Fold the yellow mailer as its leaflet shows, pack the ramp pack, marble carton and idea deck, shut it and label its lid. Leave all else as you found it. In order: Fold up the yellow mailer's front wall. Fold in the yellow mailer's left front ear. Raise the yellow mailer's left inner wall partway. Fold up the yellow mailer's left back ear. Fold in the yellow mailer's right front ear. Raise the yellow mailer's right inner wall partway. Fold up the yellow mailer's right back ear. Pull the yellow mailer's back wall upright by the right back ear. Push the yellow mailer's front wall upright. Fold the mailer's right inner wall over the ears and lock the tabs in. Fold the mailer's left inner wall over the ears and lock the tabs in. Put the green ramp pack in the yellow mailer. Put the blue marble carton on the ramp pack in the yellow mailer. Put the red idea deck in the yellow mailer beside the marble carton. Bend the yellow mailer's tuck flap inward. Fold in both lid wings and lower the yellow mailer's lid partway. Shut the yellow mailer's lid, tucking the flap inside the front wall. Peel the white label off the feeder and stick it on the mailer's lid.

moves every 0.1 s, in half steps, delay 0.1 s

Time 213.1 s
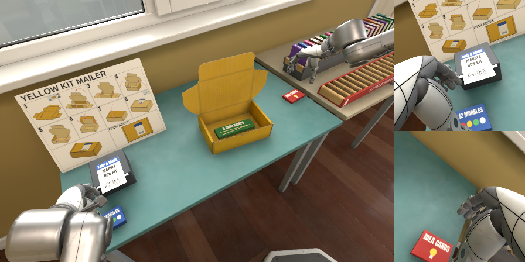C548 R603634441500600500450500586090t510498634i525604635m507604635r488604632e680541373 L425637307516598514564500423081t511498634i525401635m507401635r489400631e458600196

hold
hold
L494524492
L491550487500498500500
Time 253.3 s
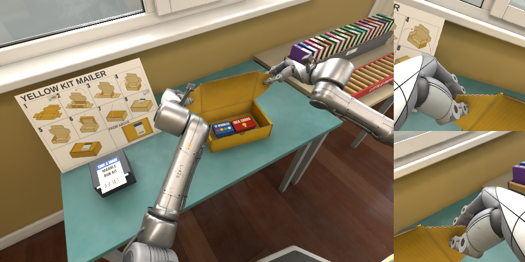C548 R560620418423560523527497596002t516538634i524556635m507557636r488563632e656631333 L486620395549561562577503436000t517459634i524445634m507440635r488438630e469626266

R486504466501530502500t500509497i500497499m500492497r500495498 L529506483503474498500t497492498
R482504464502530503500t500508498r500497499 L535506481503472498500t497493498i499506498
R479506466502528503500t500507498e443520469 L538506484503474501500t497493498
R478506471501522502500t500507498i499495498e458510485 L535508488503478501500t497493498i499507497
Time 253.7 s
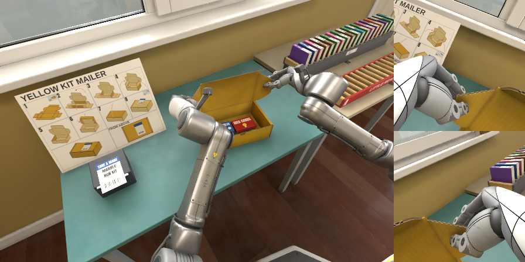C548 R559621412430558541548496587000t517541633i524556634m507556636r488559630e644638324 L490621391535558573589504454000t517458634i524443635m507442635r488438630e482635266

R472506473501522502500t500507498e456506489 L538508496503478498500t497493498m500503499
R460508469502526503500t500508498i499494498m499495498e436506481 L550510499503474498500t497492497i499506497
R460514467507522503500t500508497i499495498m499496498 L550514495507478500500t497492497i499506498m500501500
R476522468511510505500t500509497 L536522485511490502500t497491497
